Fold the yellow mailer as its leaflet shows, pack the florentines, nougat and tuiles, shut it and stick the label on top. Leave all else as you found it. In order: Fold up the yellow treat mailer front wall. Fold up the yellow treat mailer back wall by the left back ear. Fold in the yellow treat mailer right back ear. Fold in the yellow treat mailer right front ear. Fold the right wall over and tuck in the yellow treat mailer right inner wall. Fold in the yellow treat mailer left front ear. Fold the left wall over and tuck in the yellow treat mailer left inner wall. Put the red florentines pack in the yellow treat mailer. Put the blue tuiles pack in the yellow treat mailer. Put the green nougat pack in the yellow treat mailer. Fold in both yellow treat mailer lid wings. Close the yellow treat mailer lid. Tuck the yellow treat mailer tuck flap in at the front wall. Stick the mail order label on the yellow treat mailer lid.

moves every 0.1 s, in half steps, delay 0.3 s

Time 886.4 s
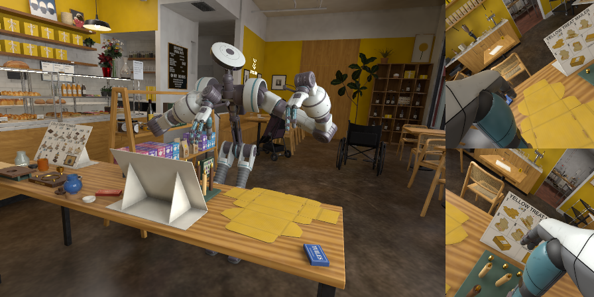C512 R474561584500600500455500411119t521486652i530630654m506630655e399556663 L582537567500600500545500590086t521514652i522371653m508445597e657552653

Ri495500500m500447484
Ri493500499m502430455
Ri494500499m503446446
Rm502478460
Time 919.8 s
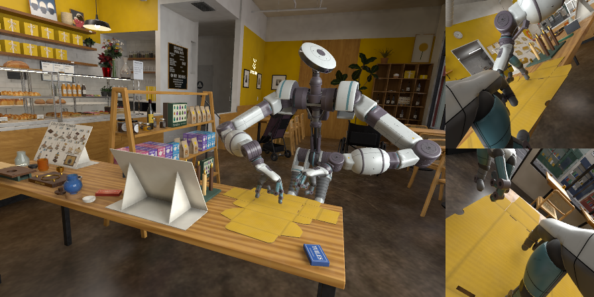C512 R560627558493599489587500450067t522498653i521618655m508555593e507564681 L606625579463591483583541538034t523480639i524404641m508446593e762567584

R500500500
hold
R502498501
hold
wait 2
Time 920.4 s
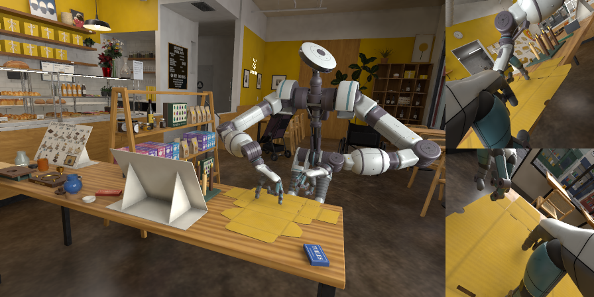C512 R560627558493599488587500450067t522498653i521618655m508555593e507564681 L605625579463591483583541538034t523480639i524404641m508446593e762567584

R500502500
R500506500
R500510500
R500512500
R500512500
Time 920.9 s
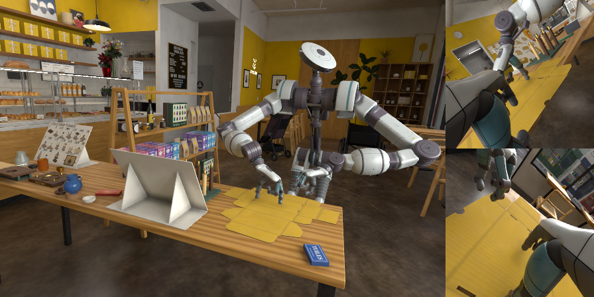C512 R560627558493599488587500450067t522498653i521618655m508555593e507564681 L606625579463591483583541538034t523480639i524404641m508446593e762567584

R500512500
R500500500
hold
hold
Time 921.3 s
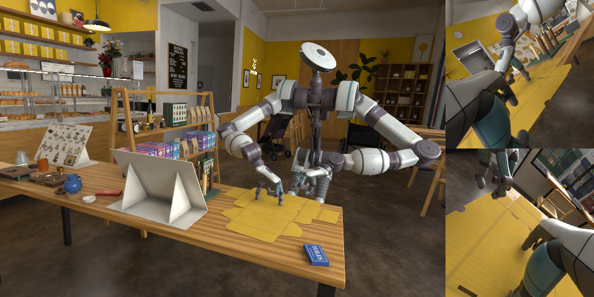C512 R560629558493599488587500450068t522498653i521618655m508555593e508565681 L606625579463591483583541538034t523480639i524404641m508446593e762567584

hold
hold
hold
hold
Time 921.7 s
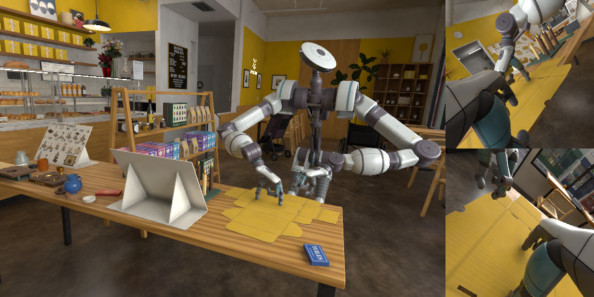C512 R560629558493599488587500450068t522498653i521618655m508555593e508565681 L605625579463591483583541538034t523480639i524404641m508446593e762567584

R500506500
R500512500
R500518500
R500524500
R500530500t500501500
R498532499
R498534499i501501500
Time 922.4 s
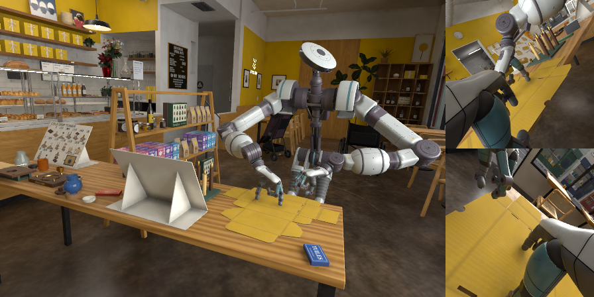C512 R561629558493599488587500450068t521498653i521618655m508555593e508565681 L606625579463591483583541538034t523480639i524404641m508446593e762567584

hold
Rt500503501
hold
Ri502502500
R498536499 L498510495
R498538499t501504500 L498524495499500502500
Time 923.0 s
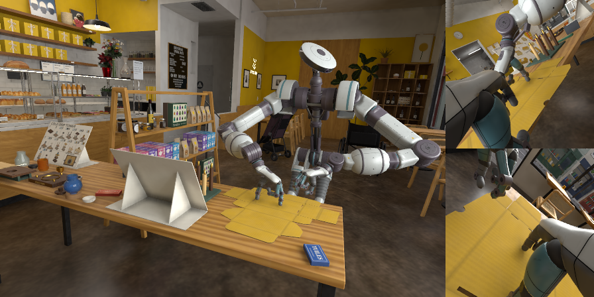C512 R561629558493599488587500450069t521497653i521617655m508555593e508565681 L606625579463591483583541538034t523480639i524404641m508446593e762567584

Ri502502499 L498536495499500504500
L500540494498500506500
Rt501505501 L498534489
L489520482
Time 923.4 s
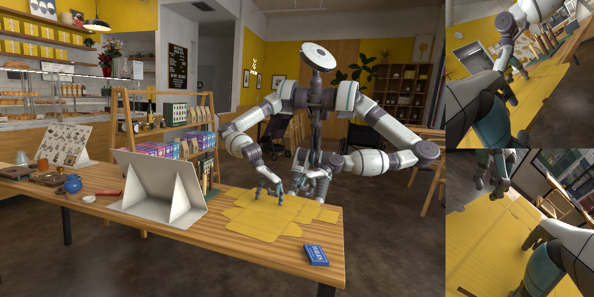C512 R561629558493599487586500450069t521497653i521617655m508555593e508565681 L606627579462591482583542537034t523480639i524404641m508446593e762568585

Ri502502501 L483504475
R498538499 L484500473
Rt501506502 L489494477
R500540500 L493486485501500498500
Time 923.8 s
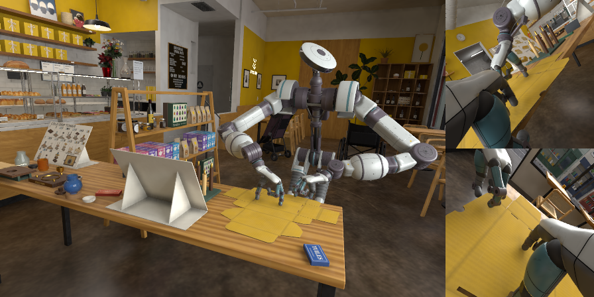C512 R561629558493599488586500450069t521497653i521618654m508555593e508565680 L605632577460590482582544537034t523480639i524404641m508446593e762572588

Ri501502500 L493476489503500492500
Rt500503500i500501500 L491470489506500487500e480464453
Rt500505501i500496501m500500498 L486466485510500482500t499499500e470454441
Rt500508501i500492501m500499496 L484464480512500477500e458452437
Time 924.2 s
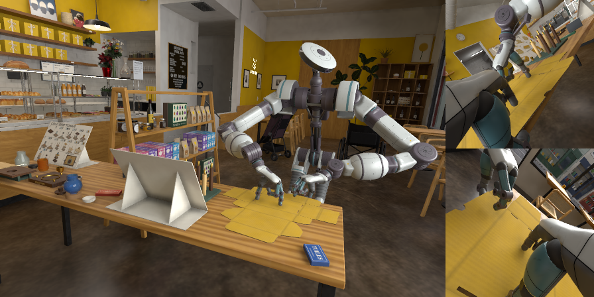C512 R561629558493599488586500450068t521497654i522617655m508555593e508565680 L603630574461590482582543537035t524480639i524404641m508446593e760571586

Rt501511501i501490501 L481464476514500473500t499498499
Rt501513501i502489501m500500496 L480466472512500472500t498497499
Rm500500496 L478468467510502478500
R496540501t501512501i502491501m500500496 L475468462507502486500t498497499
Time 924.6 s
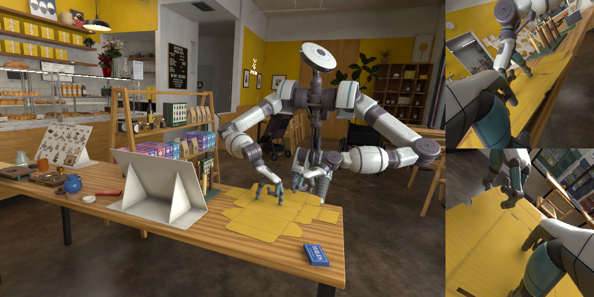C512 R561629558493599487587500450068t521496653i520616655m508554590e508565680 L602624572472595487587530540036t524481640i524404641m508446593e755564576

Rt501510501i501494501m500500496 L475472455506494496500
Rt501508501i501495501m500500496 L477476450508484503500t499497498
Rt501507501i501497501m500500496 L479484446509476510500t499497498
Rt501506501i501498501m500501499 L479490444509472511500e489512500
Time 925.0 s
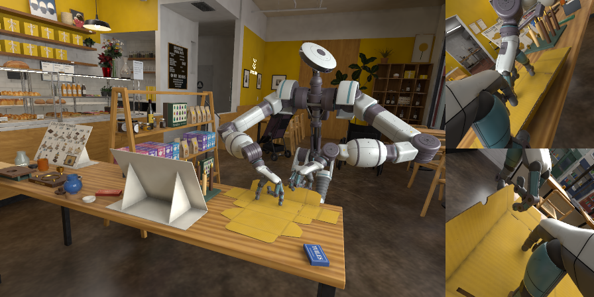C512 R561629558493599487587499450069t521496653i521616655m508554585e508565680 L599618567484598492590517541035t523480639i524404641m508446593e746557567

Rt501505501i501499500m500500502 L481500445509470510500
Rt501504501m500500504 L481504445509472510500t498498499
Rm500500504 L482512449508476507500
Rt501503501i501500501m500500504 L482520454506482506500
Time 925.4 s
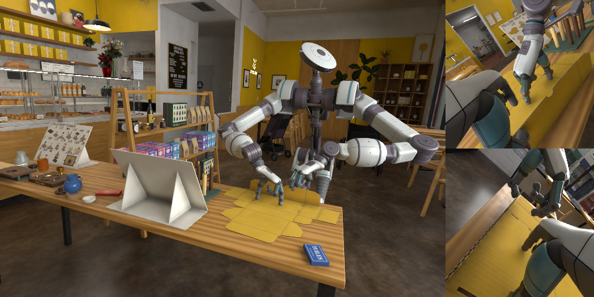C512 R561629558493599487587500450069t521496653i520616655m508555582e508566681 L595614557479598495580520556034t524479638i524404641m508446593e743558566

Rm500500503 L482528460505488504500
Ri501500500m500500503 L482528466t499499500
Rt501504501i501499500 L486524474499498502500
Rt501508501i501495501m501500500 L490520480t499500500
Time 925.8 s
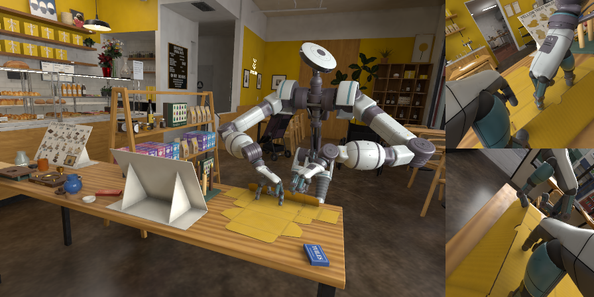C512 R561629558493599487587500450069t521496653i520616655m508554587e508566681 L591616549475597497569520569033t523478638i524404641m508446593e740563567

Rt501510501i501493501m500500496 L491518484
Rt501509501i502495501 L492518487t498498500
R496542499m500500496 L499508497
R496542499503500499500t501507501i502496501m500500496 L507492515e515492501
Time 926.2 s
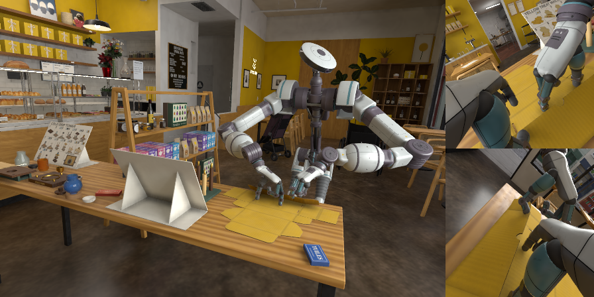C512 R561629558493599487587500450069t520496653i520616655m509554589e508566680 L590619545474596498568520571035t524480638i524404641m508446593e738565568

Rt501506501i502497501 L516480533498504499500t498498501
Rt501505501i501498501m500501500 L522478548495512496500t498499501
Rm500500502 L522484552494518494500
Rm500500503 L518494551493524491500t500501501
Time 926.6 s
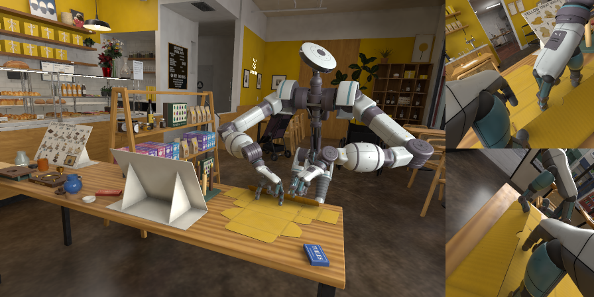C512 R561629558493599487586500450069t520496653i520616655m509554583e508566681 L590617547474597497568520571033t522478638i524404641m508446593e739564567

Rt501507501i502496500 L515502543493526489500
Rt501510501i502494500m500500499 L512506540493526489500
Ri502493501m500500496 L510490527493524489500t501500500e507466486
Rt501509501i502495501 L509458503494522492500
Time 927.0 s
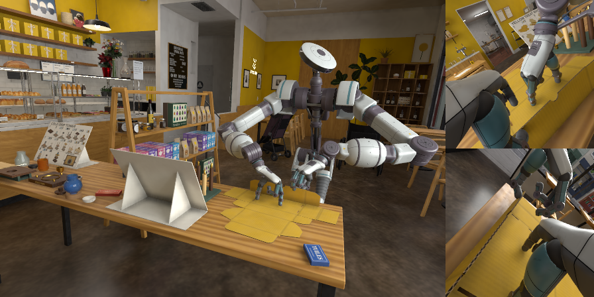C512 R561629558493599487586500450069t520496653i520616655m509555585e508566681 L595613558478597495577521560033t522479639i524404641m508446593e744561567

Rt501507501i501496501 L507446468496520492500t501501499
Rt501506501i501497501m500500501 L503466437500520494500
Rt501505501i501498501m500500503 L499490411501522496500
Rt501504501i501499501m500500504 L496502397501524496500
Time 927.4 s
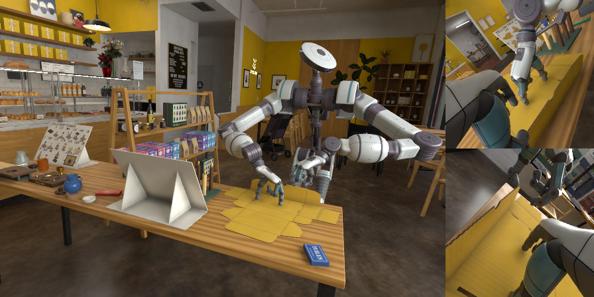C512 R561629558493599487586500450069t521496653i520617654m509555582e508565681 L598608562483598493587518546034t523479639i524404641m508446593e745554565

Rm500500504 L495512392501522496500
Rt501503501m500500504 L491520393501520498500e477464475
Rt501505501i502498500 L487532396501520498500
Rt501508501i502496500m500499500 L484540399500518500500
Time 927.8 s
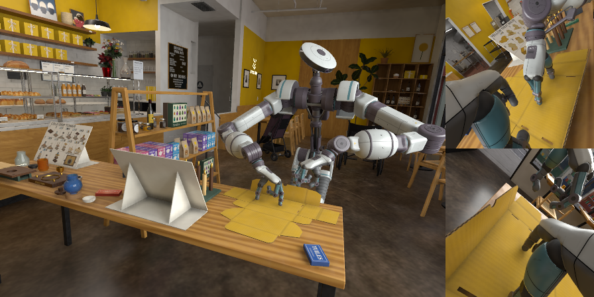C512 R561629558493599487586500450069t520496653i520616655m509554585e508565681 L599605545486599495594515531034t523480639i524404641m508446593e746544561

Rt501509501i502494501m500500496 L481546402500516500500
Rt501508501i501495501 L480552404500514500500
Rt501507501i501497501 L478552410500514500500
Rt501505501i501498501 L481554419500514500500
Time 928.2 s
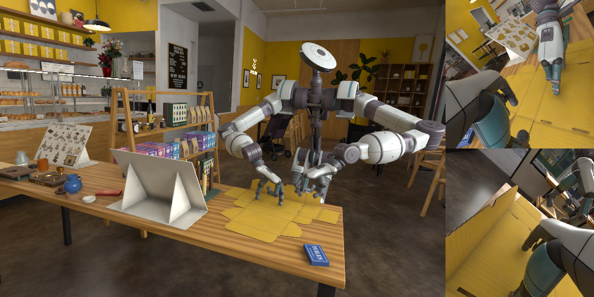C512 R561629558493599487586500450069t521496653i520617654m509554587e508566680 L596611525486599497597514519034t523480639i524404641m508446593e739539556

Rm500500501 L482554435500510500500
Rt501504501i501499501m500500503 L486556455
Rm500500504 L491548478
Rt501506501i502497500m500500502 L495528490498500499500
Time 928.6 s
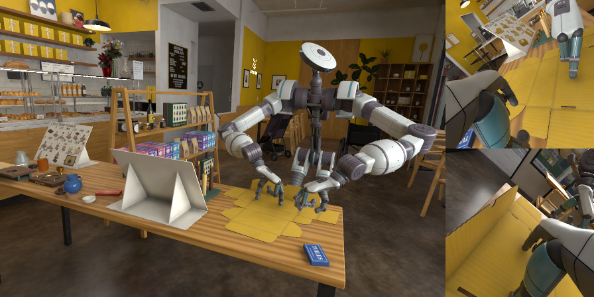C512 R561629558493599487586500450069t521496653i520616655m509554584e508566681 L593620509485599499599515509034t523480639i524404641m508446593e728544553

Rt501509501i502494500m500500498 Le499494497
Rt501512501i502492501m500500496
Rt501510501i502493501
Rt501507501i501496501m500500496 L495506496
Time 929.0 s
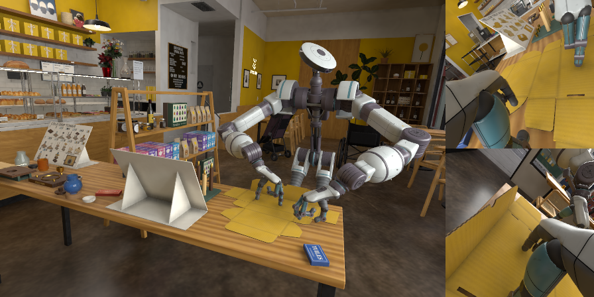C512 R561629558493599487586500450069t521496653i520616655m509554587e508566681 L591627505485599499599515507034t523480639i524404641m508446593e722549554

Rt501506501i501497501m500501499 L490504492
Rt501505501i501498501m500500501 L485504488
Rt501504501i501499501m500500504 L486504491
Rm500499504 L494506494
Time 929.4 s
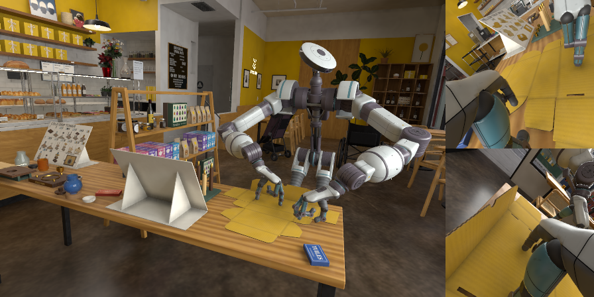C512 R561629558493599487586500450069t521496653i520617654m509554582e508566680 L591627505486599498599514507034t523480639i524404641m508446593e722548553

Ri501500500m500500504
Rt501506501i502498500
Rt501508501i502496500m500500499
Rt501507501m500500497
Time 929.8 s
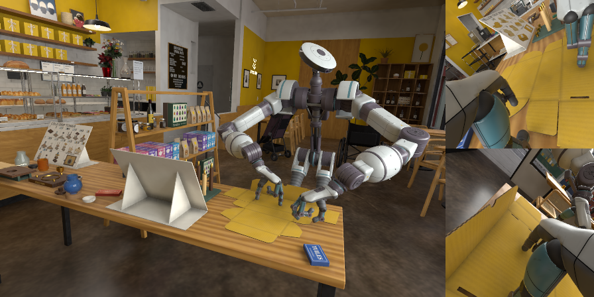C512 R561629558493599487586500450069t521496653i520616655m509554586e508566681 L589627504486599498599514507034t523480639i524404641m508446593e720548553

Rt501506501i501497501
Rt501505501i501498501m500500499 L496508494
Rt501504501i501499501m500500502 L494512492
Rm500500503
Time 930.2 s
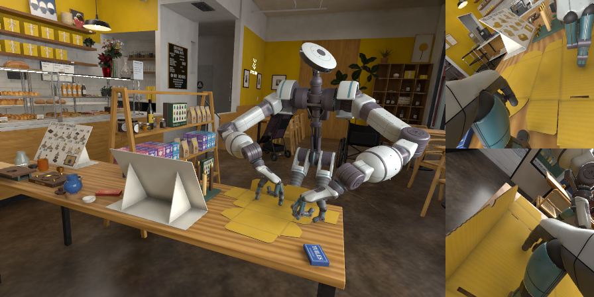C512 R561629558493599488586500450069t521496653i520617654m509554585e508566680 L589627504486599498599514507034t523480639i524404641m508446593e721548553

Ri501500500m500500503
Rm500500502
Rt501505501i501499501
Rt501504501i501499501
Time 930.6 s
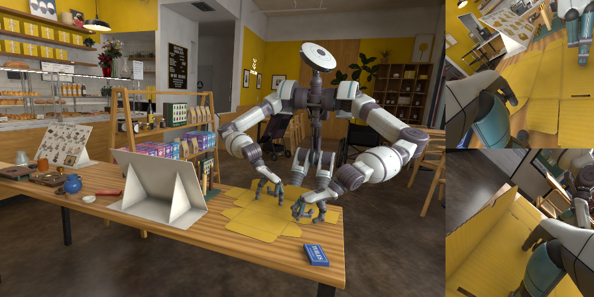C512 R561629558493599487586500450069t521496653i520616655m509554587e508566680 L589628504486599499599514507034t523480639i524404641m508446593e720549553

L498508495
Rt501506501i502497500 L498512495
Rt501510501i502494501m500500498 L497516497
Rt501512501i502491501m500500496 L499518497
Rt501511501i502493501 L499518497
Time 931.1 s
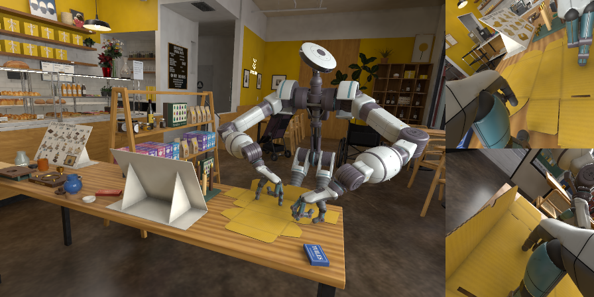C512 R561629558493599487586500450068t521496653i520616655m509554588e508566681 L589628504486599498599514507034t523480639i524404641m508446593e720549553

Rt501509501i501494501m500500496 L499518497
Rt501507501i501496501m500500496 L497518497
Rt501506501i501497501m500501498 L498506495
Rt501505501i501498501m500500501 Lt500500501
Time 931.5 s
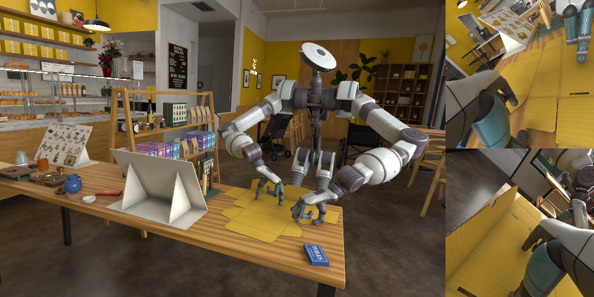C512 R561629558493599487586500450069t521496653i520617655m509554585e508566681 L589630504486599498599514507034t523480639i524404641m508446593e720550554

Rm500500503
Rm500500504
hold
hold
